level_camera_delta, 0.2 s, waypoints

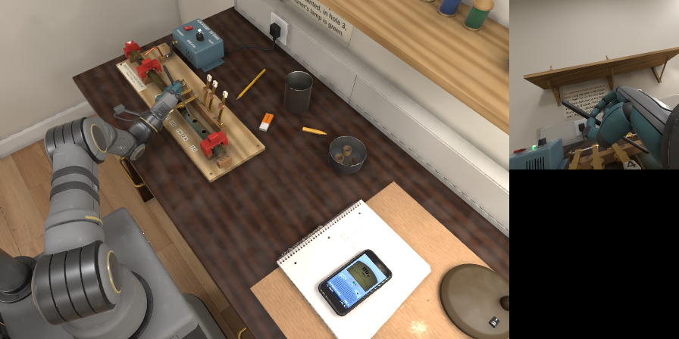R -221 775 807, 18 12 98, 79 -61 -7, 0, tips 14 30 91, 16 45 92, 6 37 53. Base. Camera 884, 0 83 56, 100 0 0

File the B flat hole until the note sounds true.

R494491508500500500500t501515491i504485489
